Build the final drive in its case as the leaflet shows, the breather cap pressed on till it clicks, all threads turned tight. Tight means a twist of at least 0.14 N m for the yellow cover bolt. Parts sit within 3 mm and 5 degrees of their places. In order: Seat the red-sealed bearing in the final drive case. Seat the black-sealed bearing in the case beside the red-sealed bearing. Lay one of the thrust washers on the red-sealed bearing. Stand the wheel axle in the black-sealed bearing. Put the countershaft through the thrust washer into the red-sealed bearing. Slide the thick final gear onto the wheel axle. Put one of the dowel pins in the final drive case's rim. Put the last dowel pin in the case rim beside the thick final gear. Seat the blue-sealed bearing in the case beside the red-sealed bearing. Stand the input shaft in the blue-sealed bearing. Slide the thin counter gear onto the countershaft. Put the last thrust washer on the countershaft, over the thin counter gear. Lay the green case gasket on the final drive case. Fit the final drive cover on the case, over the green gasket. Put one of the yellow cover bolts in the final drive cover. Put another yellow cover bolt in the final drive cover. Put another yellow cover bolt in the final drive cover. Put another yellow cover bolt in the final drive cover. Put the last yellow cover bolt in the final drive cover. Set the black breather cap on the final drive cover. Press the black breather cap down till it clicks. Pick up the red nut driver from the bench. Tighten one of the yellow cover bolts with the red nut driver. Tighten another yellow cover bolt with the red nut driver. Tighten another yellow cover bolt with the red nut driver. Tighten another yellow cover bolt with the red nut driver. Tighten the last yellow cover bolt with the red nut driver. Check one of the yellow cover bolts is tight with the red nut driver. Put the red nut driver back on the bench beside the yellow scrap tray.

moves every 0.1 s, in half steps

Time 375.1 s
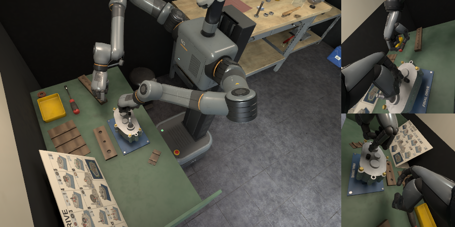C555 R439709413500600500485500401010t518528608i526565609m506544575r487540567e457627519 L473705392500600501599500484000t524457581i524452624m506456575r487460567e569622344

L502504500
L502512498
L500516498
L500514500
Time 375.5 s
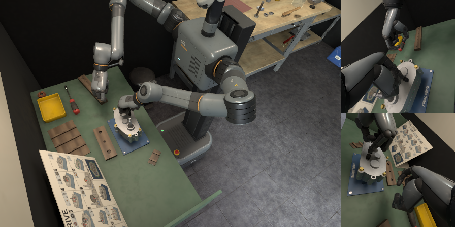C555 R439709413500600500485500401010t518528608i526565609m506544575r487540567e457627519 L473708391500600501599500484000t523456581i524453624m506456575r487460567e568623343

L500512500
L500510500
L500508500
L500508500
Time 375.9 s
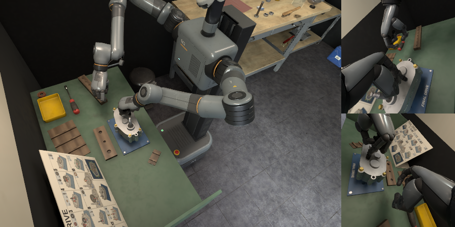C555 R439709413500600500485500401010t518528608i526565609m506544575r487540567e457627519 L473709391500600501599500484000t523456581i523453624m506456575r487460567e568625343

L500510500
L502512498
L502514498
L502518498
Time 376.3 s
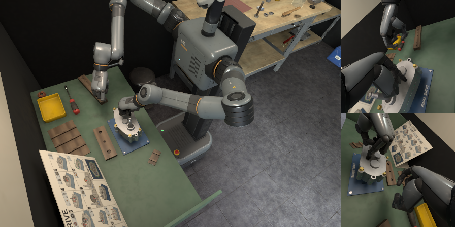C555 R439709413500600500484500401010t518528608i526565609m506544575r487540567e457627519 L473710392499600501599501484000t523456581i524452624m506456575r487460567e567626342

L502516498
hold
L500502498498498498500
L502490498
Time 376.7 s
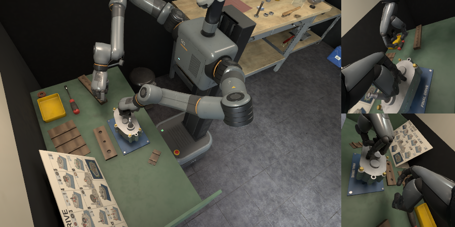C555 R439709413500600500484500401010t518528608i526565609m506544575r487540567e457627519 L473711392500600501599500485000t523456581i523453624m506456575r487460567e567626342

L502472498500500498500e505474510
L500454498
L500448500
L502450502
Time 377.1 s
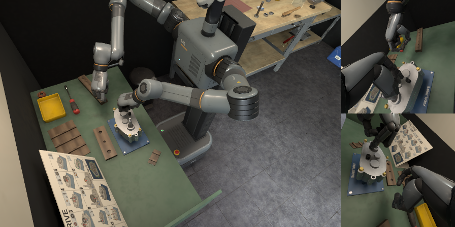C555 R439709413500600500485500401010t518528608i526565609m506544575r487540567e457627519 L473701391500600501599500484000t523456581i524452624m506456575r487460567e570620344

L500464502
L500484500
hold
hold
hold
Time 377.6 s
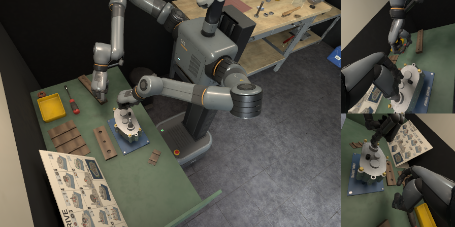C555 R439709413500600500485500401010t518528608i526565609m506544575r487540567e457627519 L473698391501600501599499484000t523456581i524452624m506456575r487460567e571618345

B503500500
B510500500
B516500500
B514500500
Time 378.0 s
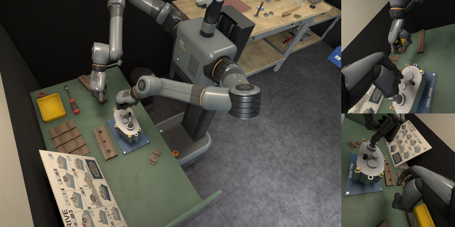C555 R437709411500600500485500401010t518528608i526565609m506544575r487540567e454627517 L471698390500600501599500484000t523456581i524452624m506456575r487460567e568618343

B506500497
B500500490
L510492507 B499500478
R506494506 B499500465
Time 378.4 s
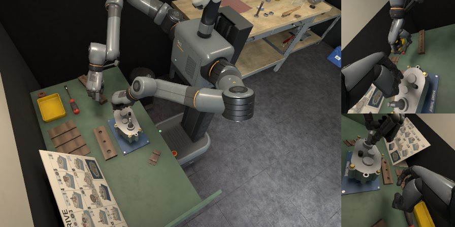C555 R434709414500600500482500402010t518528608i526565609m506544575r487540567e454627519 L467698391500600501598500482000t523456581i524452624m506456575r487460567e563618342

L494502502 B500500454
R492504501500502500500 B500500446
R496502502 B500500439
B500500433
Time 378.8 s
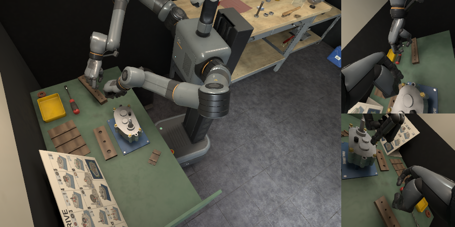C555 R427710435500600500466500406010t518528608i526565609m506544575r487540567e464627536 L456699408501600501594499466000t523456581i524452624m506456575r487460567e544618344

L506496504 B500500427
B500500423
B500500421
B500500421
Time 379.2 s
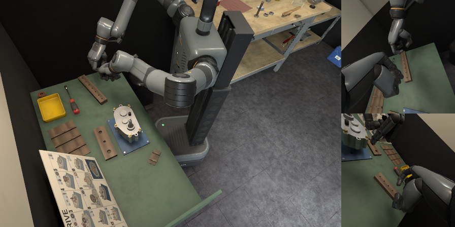C555 R424709468500600500445500416010t518528608i526565609m506544575r487540567e483627558 L447698434501600501584499446000t523456581i524452624m506456575r487460567e517618352

B500500423
L502498500 B500500426
B500500432
B500500438
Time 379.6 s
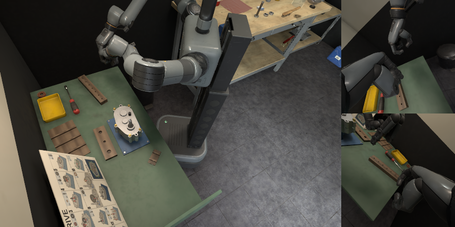C555 R429709499500600500428500431010t518528608i526565609m506544575r487540567e506627574 L443698462501600500570499429000t523456581i524452624m506456575r487460567e494618366

B500500447
B500500456
L500500496 B500500467
B500500477
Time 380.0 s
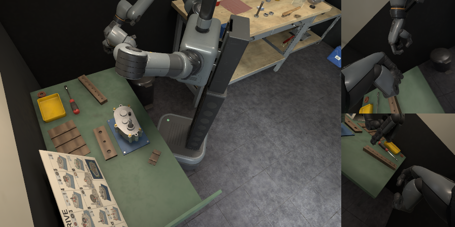C555 R435709518500600500419500441010t518528608i526565609m506544575r487540567e522627581 L444698479501600500559499419000t523456581i524452624m506456575r487460567e481618377

R498500496 B500500489
hold
hold
L500500498
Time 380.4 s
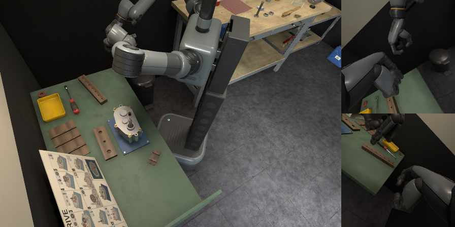C555 R436709520500600500418500443010t518528608i526565609m506544575r487540567e524627581 L444698481501600500558499418000t523456581i524452624m506456575r487460567e479618379

hold
hold
hold
Lt500499503i500497501m500500501
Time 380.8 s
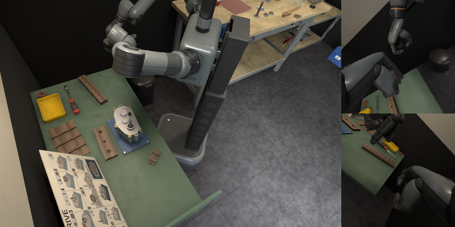C555 R436709520500600500418500443010t518528608i526565609m506544575r487540567e524627581 L444698481501600500558499418000t523456581i524452624m506456575r487460567e479618378

Lt499503519i502482504m500499512r500501505
Lt496522539i504461504m500483536r500496529
Lt494545539i505452500m500459546r498467551
Lt496549524i504456496m500445535r495438547
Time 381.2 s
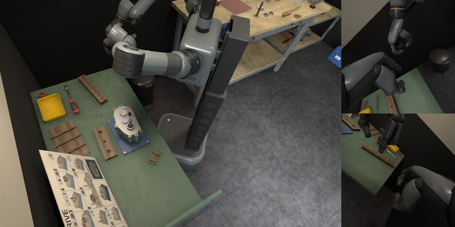C555 R436709520500600500418500443010t518528608i526565609m506544575r487540567e524627581 L444698481501600500558499418045t518484622i527413628m506432618r487447609e479618378

Lt498536506m500456515r495439525
Lt499519497r497462504
Lm500487499r499485498
hold
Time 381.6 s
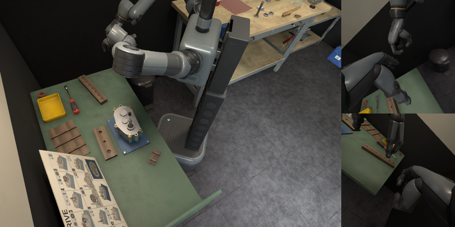C555 R436709520500600500418500443010t518528608i526565609m506544575r487540567e524627581 L444698481501600500558499418096t517511622i529395624m506396625r482395621e479618378

Lt500502500
Lr500499500
L498502498500498500500t500488502i499505501m500506500r500505500
L493506491500494500500t500482502i499511501m500512500r501511500
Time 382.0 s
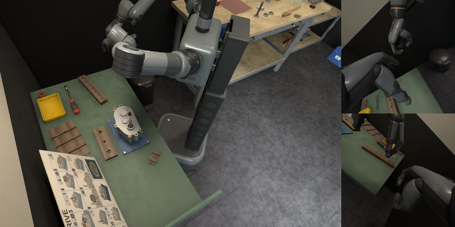C555 R436709520500600500418500443010t518528608i526565609m506544575r487540567e524627581 L444698480501600500559499419093t517507623i529399625m506396624r482396621e479618378

L483510485500488500500i499511500m500513500r501512500
L476514478500482500500t500489500i499508499m500513500r501511500
L468520472500476500500t500496500i499507499m500513501r501512500
L461526463500470500500t500494500i499510500m500511501r501512500
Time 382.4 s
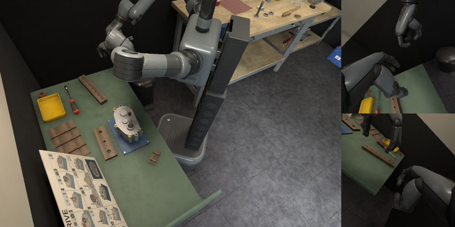C555 R436709520500600500418500443010t518528608i526565609m506544575r487540567e524627581 L438702475501600500570499429064t517493624i527411625m506413625r484412621e479621376

L457528459500466500500t500489499i500505500m500501500r501506500
L455528459500464500500t500499500i500501500m500501500r500501500
L453528458500462500500t500501500i500501500m500501500r500502500
L453530456500462500500t501489499i499509499m500508499r500502500e494512500
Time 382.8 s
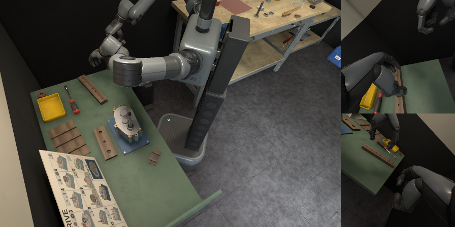C555 R436709520500600500418500443010t518528608i526565609m506544575r487540567e524627581 L428708466502600501587499451057t517489624i527416625m506416625r484417621e478625374

L451532454500462502500t500499500i500501500m500502500r500501500
L449532454498464502500t500496500i500502500m500502500r500501500
L447534452498464500500t499506500i500498500m500498500
L449532454500462500500
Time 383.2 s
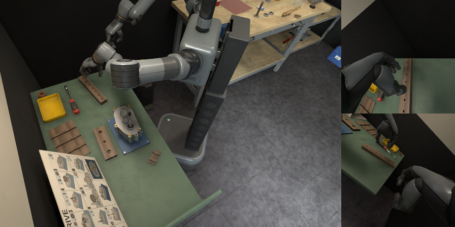C555 R436709520500600500418500443010t518528608i526565609m506544575r487540567e524627581 L417716455501600500598499478051t517486624i527419625m506418625r484418621e476629374

L449532454500462500500
L447532452500464502500e487510513
L447532452500464502500e485512517
L449530454500462500500
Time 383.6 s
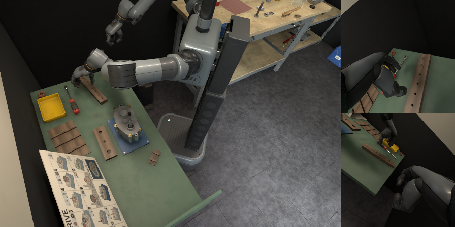C555 R436709520500600500418500443010t518528608i526565609m506544575r487540567e524627581 L405723445501600501600499506053t517488623i527418624m506418624r484418621e474632377

L453530456500462500500
L455528459498462502500
L455528459498464500500
L455528461500466500500
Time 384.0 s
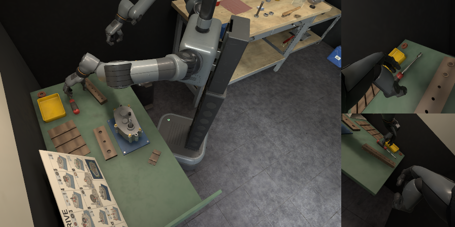C555 R436709520500600500418500443010t518528608i526565609m506544575r487540567e524627581 L395730435502600501594498534054t517488623i527418624m506418624r484418621e470636381

L459526463500468502500
L464520467500472502500e484514523
L474516476500478500500
L481510483498486500500
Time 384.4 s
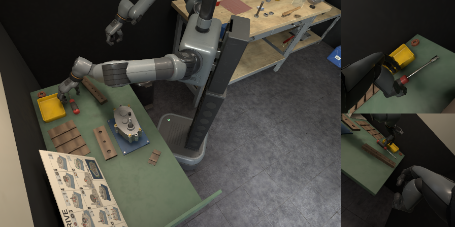C555 R436709520500600500418500443010t518528608i526565609m506544575r487540567e524627581 L388734429501600501586498551054t517488623i527418624m506418624r484418621e466640385

L489508489498492502500
hold
hold
L500498500500500500500
hold
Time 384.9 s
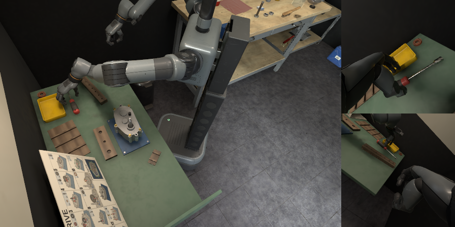C555 R436709520500600500418500443010t518528608i526565609m506544575r487540567e524627581 L387735428501600500585499553054t517488623i527418624m506418624r484418621e466641386

hold
L500512500t500496500i500504500m500505500r500504500
L500524498t501492500m500502500
L502532498t500498500i500502500r500502500
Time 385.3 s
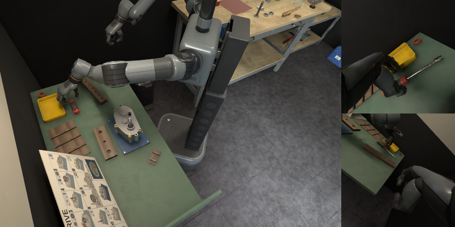C555 R436709520500600500418500443010t518528608i526565609m506544575r487540567e524627581 L387737428501600500585499553048t517485623i526421624m506420624r485421621e465642387

L500532500t500496500i500502500m500501500r500501500
L500526500t501487498i499508499m500505499r500501500
L502520500t500499500i500501500m500501500
L502518500t500503500m500501500
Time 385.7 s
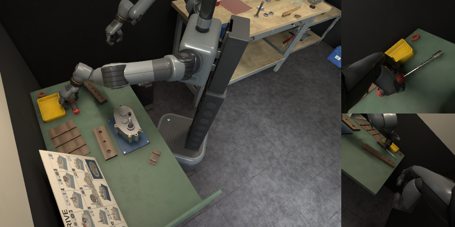C555 R436709520500600500418500443010t518528608i526565609m506544575r487540567e524627581 L387743428501600500585499553035t518476623i526426624m506423624r485422621e464646388

L500516500t499508501
hold
hold
L500500500m500499501
Lt500494500i500504500m500504500r500505500
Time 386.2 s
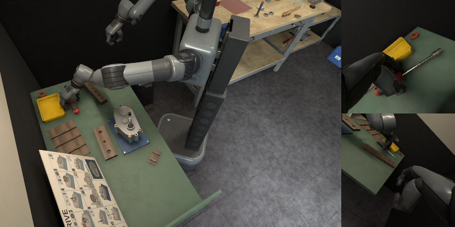C555 R436709520500600500418500443010t518528608i526565609m506544575r487540567e524627581 L387745428501600500585499553044t517484624i526423624m506423624r485422621e464647388

Lm500505500
Li500504500m500505500r500505500
Lt500496500i500504500m500505500r500506500
Lt500496500i500504500m500505500r501506500
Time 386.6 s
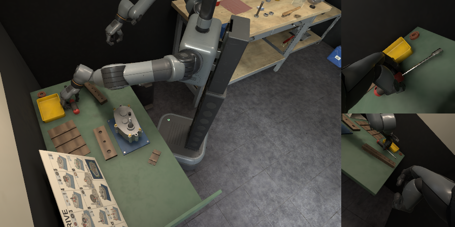C555 R436709520500600500418500443010t518528608i526565609m506544575r487540567e524627581 L387745428501600500585499553034t517478624i526428624m506428625r485428621e464647388

Lt500496500i500504500m500505500r501506500
Lt500496500i500504500m500505500r500501500
Lt500495500i500504500m500505500
Lt500500499i500504500m500505500
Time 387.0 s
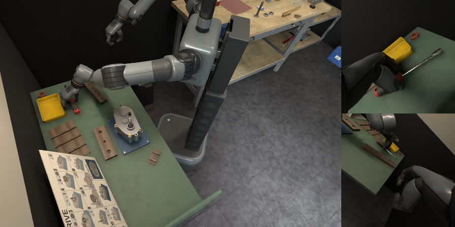C555 R436709520500600500418500443010t518528608i526565609m506544575r487540567e524627581 L387745428501600500585499553024t517475624i525433624m506435625r485431621e464647388

Lt500501500i500504500m500505500
Li500504501m500500499
Li500504500
Li500505500
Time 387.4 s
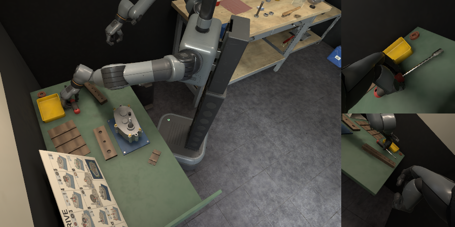C555 R436709520500600500418500443010t518528608i526565609m506544575r487540567e524627581 L387745428501600500585499553024t516476624i525436625m506436624r485431621e464647388

Lt501491498i500505498m500503499r500502499
Lt502475493i499512496m500508498r500504499
Lt504462485i498519492m500511496r500505498
L500496500t505461483i498522491m500511496r500505499
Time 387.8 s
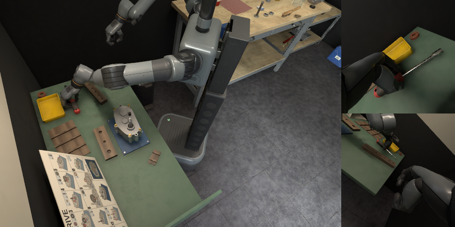C555 R436709520500600500418500443010t518528608i526565609m506544575r487540567e524627581 L387745428501600500585499553019t516473623i525438625m506437624r486433621e464647388

L500490500m500512495e500488504
L500482500i498523490
L500476500
L500466500r500505499
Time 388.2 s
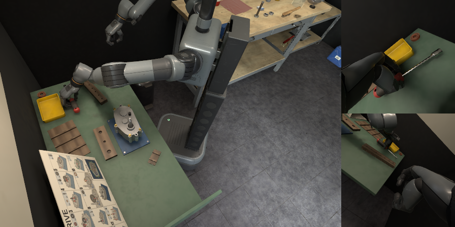C555 R436709520500600500418500443010t518528608i526565609m506544575r487540567e524627581 L387742428501600500585499553018t516472623i525437625m506437624r486434621e464645388

L500458500
L500454500
L500458500
L500470500
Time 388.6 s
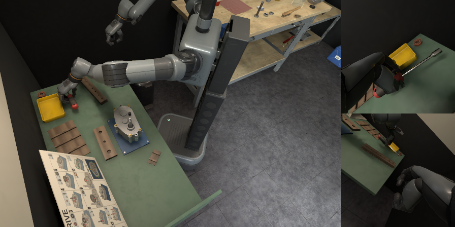C555 R436709520500600500418500443010t518528608i526565609m506544575r487540567e524627581 L387733428501600500585499553018t516472623i525437625m506437624r486434621e466640386

L500488500
hold
hold
Rt500500501i500502502m500500501 L500498500
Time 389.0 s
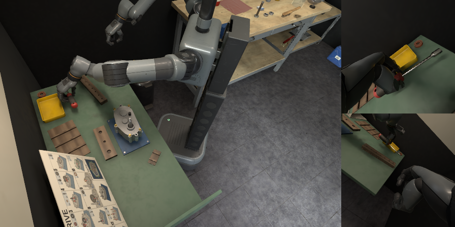C555 R436709520500600500418500443010t518528608i526565609m506544575r487540567e524627581 L387732428501600500585499553018t516472623i525437625m506437624r486434621e466640385

Rt499494507i501510510m500501511
Rt499480515i502525516m500515534
Rt500468514i503533513m500537546
Rt501468507i503529504m500558537
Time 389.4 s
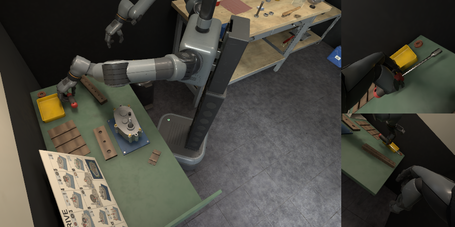C555 R436709520500600500418500443046t516510622i527589625m506556608r487540567e524627581 L387732428501600500585499553018t516472623i525437625m506437624r486434621e466640385

Rt501478500i501515499m500545517
Ri501506498m500527502
Rt500495499m500512499
hold
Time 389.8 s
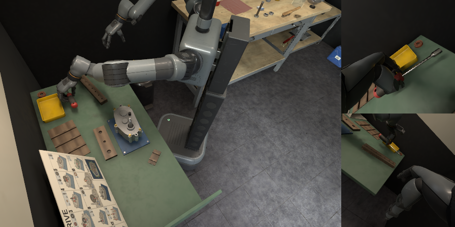C555 R436709520500600500418500443096t517488622i529604624m506605624r487540567e524627581 L387732428501600500585499553018t516472623i525437625m506437624r486434621e466640385

Rm500504500
hold
R500498500 L500496500
R500490500e500490500 L500488500e500486502
R500478500e500478500 L502478500e500474502
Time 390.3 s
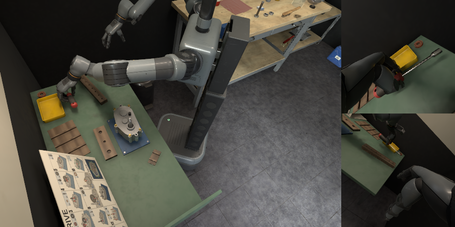C555 R436708520500600500418500443096t517487622i529604624m506607624r487540567e524626581 L387731428501600500585499553018t516472623i525437625m506437624r486434621e466639385

R502466500e500466500 L502468500e500466502
R502458500e500460500 L502458500e500460500
R502450500e502456500 L500448500e502454498
R500450500e502456500 L500448500e502456498
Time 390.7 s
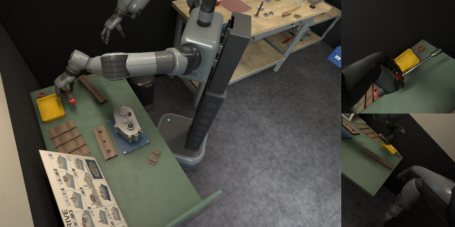C555 R436699520500600500418500443096t517487622i529604624m506607624r487540567e524618581 L387722428501600500585499553018t516472623i525437625m506437624r486434621e466630385

R500456500e500458500 L502456500t507463484m500513495e500458498
R500456500e500458500 L502456500e500458500
R500460500e500460500 L500460500e500460500
R502460500e500460500 L500458500e500460500
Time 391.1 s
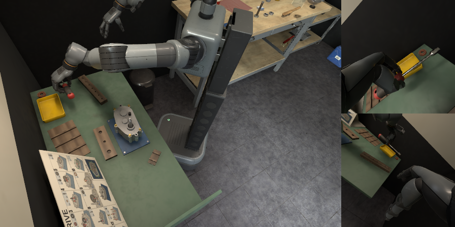C555 R436690520500600500418500443096t517487622i529604624m506607624r487540567e525608581 L387712428501600500585499553018t518473623i525437625m506438624r486436620e467621385

R502458500e500458500 L500458500e500458500
R500456500e500458500 L500456500e500456500
R500460500e500460500 L502460500e500460500
R500464500e500462500 L502462500t504462483m500511495r500504499e500462500
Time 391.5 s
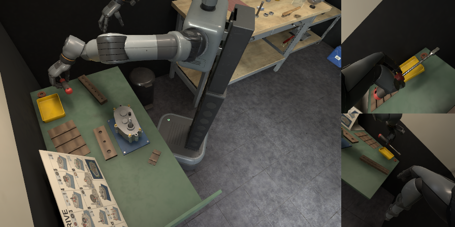C555 R436682520500600500418500443096t517487622i529604624m506607624r487540567e525599581 L387704428501600500585499553018t518473623i525437625m506438624r486436620e467611385

R500460500e500462500 L500460498e500462498
R500458500e500460500 L500458500e500460500
R502460500e500460500 L500458500e500460500
R502462500e500460500 L500460500e500460500
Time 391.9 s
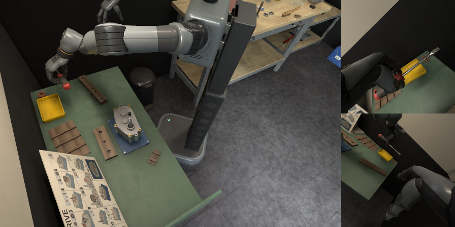C555 R436672520500600500418500443096t517487622i529604624m506607624r487540567e525591581 L387694428501600500585499553018t518473623i525437625m506438624r486436620e467603385

R502460500e500460500 L500460500e500460500
R500460500e500460500 L502460500e500460500
R500460500e500460500 L502460500e500460500
R500462500e498460500 L500460500t503463483e500462500
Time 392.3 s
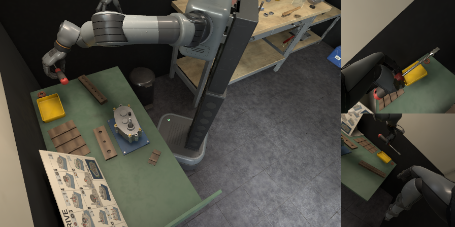C555 R436663520500600500418500443096t517487622i529604624m506607624r487540567e525582581 L387686428501600500585499553018t518473623i525437625m506438624r486436620e467594385

R500468500e498462500 L500466500e498464502
R502478500e496470500 L500476500e498470504
R502488500e498484500 L500488500
R500496500
